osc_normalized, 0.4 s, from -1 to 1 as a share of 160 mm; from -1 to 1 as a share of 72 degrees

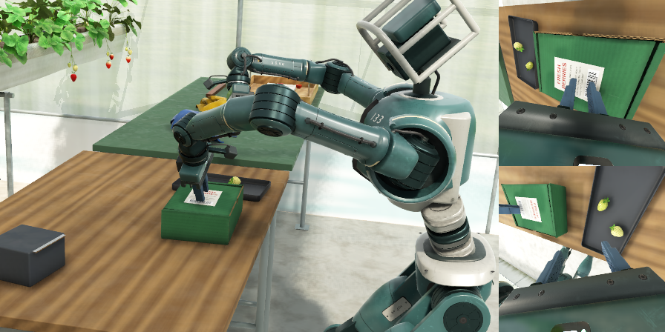R 504 -261 182, -8 44 -89, 32 -84 -44, 72. L 521 53 96, -4 -51 -86, 7 86 -51, 21. Base. Camera 150 1633 643, 15 -95 -28, -98 -18 5

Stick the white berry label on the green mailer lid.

[0.000, 0.000, 0.000, 0.000, 0.000, 0.000, -0.31, -0.182, 0.386, 0.340, 0.000, 0.000, 0.000, 0.09, 0.000, 0.000, 0.000]
